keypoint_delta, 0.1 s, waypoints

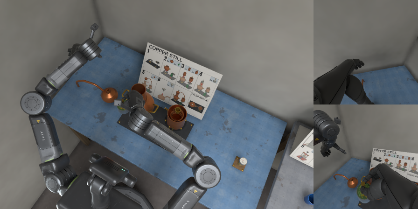R -143 973 480, -60 77 24, 37 0 93, 1, tips 15 35 124, 17 58 125, 7 44 64, -10 42 57, -22 41 52. L -335 987 744, 14 92 36, 96 -4 -28, 96, tips 15 20 118, 21 -114 120, 4 -114 121, -13 -115 117, -28 -112 97. Base. Camera 1294, 0 90 43, 100 0 0

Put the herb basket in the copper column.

R533454542513500529514500518t503516495i502485494m500501498r501500500l500501499 L500501501501501499501501499t500500500i500501500m500501500r500500500l500500500 B500500500
